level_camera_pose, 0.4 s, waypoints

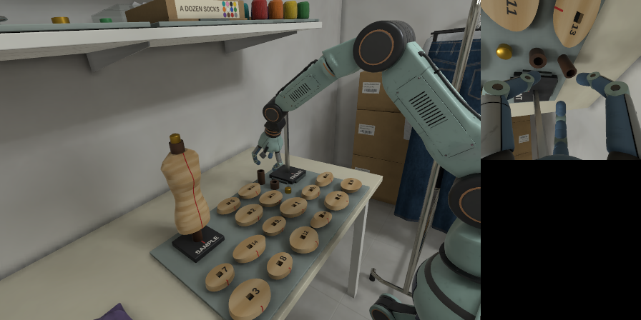R 64 435 917, -14 92 37, -55 -38 74, 59, tips 0 -42 147, 30 17 147, -30 17 147. Base. Camera 569, -4 41 91, 99 10 0
R516609479486592537445462574059t500500500i500500500m500500500 B500500500

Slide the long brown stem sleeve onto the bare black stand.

R510616486486589544472454584048t500510500i498499500m502498500 B500501500
